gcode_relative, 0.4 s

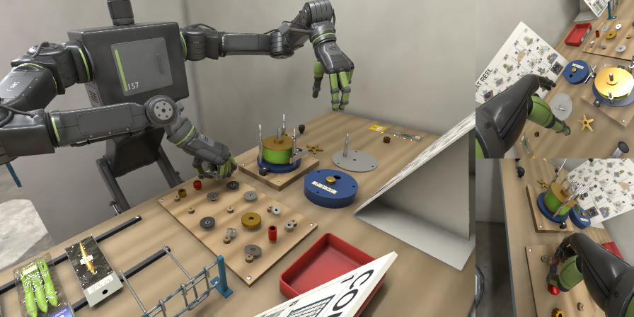R 433 -15 20, -1 0 -100, 64 77 -1, 7, tips 18 31 106, 18 62 108, 6 44 68, -10 40 61, -21 40 55. L 536 290 172, -1 0 -100, -91 42 1, 94, tips 15 8 124, 24 -101 125, 6 -102 125, -10 -40 66, -22 -39 59. Base. Camera 920 -343 408, -67 55 -49, 66 75 -7

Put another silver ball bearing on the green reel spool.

T1 G91 G1 X-0.2 Y0.3 Z4.7 A0.0 B0.0 C0.0 S0.0
T1 M100 (middle) 0.0 0.0 -2.4
T1 M100 (ring) 0.1 0.9 -1.2
T1 M100 (little) -0.3 1.1 -2.3
T2 G91 G1 X0.0 Y0.0 Z0.0 A0.0 B0.0 C0.0 S94.8
